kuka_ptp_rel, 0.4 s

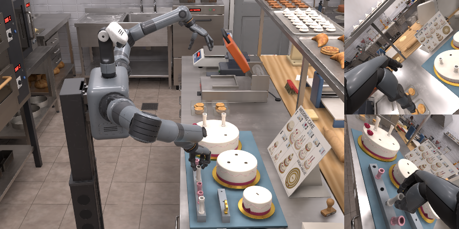R joints 80 94 -101 131 -121 30 -140, 417 -179 152, -1 0 -100, 86 51 -1, 19, tips 16 26 124, 25 60 125, 6 63 125, -13 40 67. L joints 56 105 -35 87 113 -74 -10, 545 511 480, -1 0 -100, -96 27 0, 96, tips 17 13 122, 29 -106 123, 6 -107 125, -18 -107 121. Torso joints 813. Base. Camera 148 -1612 1138, 10 89 -45, 99 -12 -2

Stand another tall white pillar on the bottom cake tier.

R: PTP_REL {A1 8.56, A2 -6.40, A3 1.80, A4 -2.63, A5 8.35, A6 6.44, A7 0.94}
R: GRIP(2.0)
R: SET_thumb({thumb_x 0.9, thumb_y 6.1, thumb_z -0.5})
R: SET_index({index_x -0.1, index_y -0.9, index_z -0.9})
R: SET_middle({middle_x 0.0, middle_y -3.9, middle_z -1.1})
R: SET_ring({ring_x 0.2, ring_y 0.0, ring_z -3.1})
L: PTP_REL {A1 0.37, A2 -0.84, A3 0.04, A4 -0.69, A5 -0.66, A6 -0.52, A7 -0.01}
SET_torso({t1 -1.1})
